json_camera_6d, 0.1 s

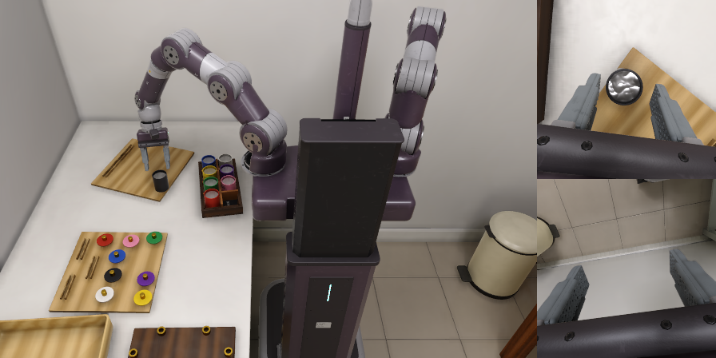R 445 -111 1569, -1 75 67, -100 0 -1, 94. L -371 -45 1486, 5 93 37, -99 10 -12, 58. Base. Camera 1072, 1 -74 -67
{"right": {"position": [0.445, -0.111, 1.569], "rotation": [0.008, 0.666, -0.746, -1.000, -0.003, -0.014], "gripper": 0.094}, "left": {"position": [-0.371, -0.045, 1.486], "rotation": [0.150, 0.361, -0.921, -0.988, 0.099, -0.122], "gripper": 0.058}, "base": [0.000, 0.000, 0.000]}

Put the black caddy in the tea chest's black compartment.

{"right": {"position": [0.444, -0.111, 1.570], "rotation": [0.008, 0.666, -0.746, -1.000, -0.003, -0.013], "gripper": 0.094}, "left": {"position": [-0.371, -0.028, 1.501], "rotation": [0.151, 0.361, -0.920, -0.988, 0.098, -0.123], "gripper": 0.058}, "base": [0.000, 0.000, 0.000]}
